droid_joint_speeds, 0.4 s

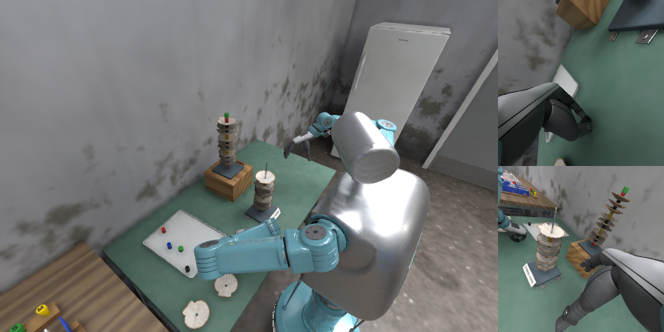R joints 105 81 -87 122 106 -57 11, 431 -253 267, -17 25 -95, 83 55 0, 96, tips 15 -13 123, 24 106 124, 7 106 125. L joints 79 41 -115 131 20 -100 101, 384 209 23, -3 31 -95, -100 -9 0, 3, tips 15 -33 124, 16 -59 125, 6 -44 70. Torso joints 249. Base. Camera 5 625 930, 51 -60 -61, -74 -67 4

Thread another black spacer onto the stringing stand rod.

[-0.01, 0.00, 0.00, 0.00, 0.00, 0.01, 0.00, 0.00, 0.000, 0.000, 0.000, 0.000, 0.000, 0.000, 0.000, 0.000, 0.000, 0.32, 0.11, 0.32, 0.13, 0.49, 0.19, -0.27, 1.00, 0.000, 0.000, 0.000, 0.000, 0.001, 0.002, 0.000, 0.000, -0.005, 0.002, 0.000, 0.000, 0.000]
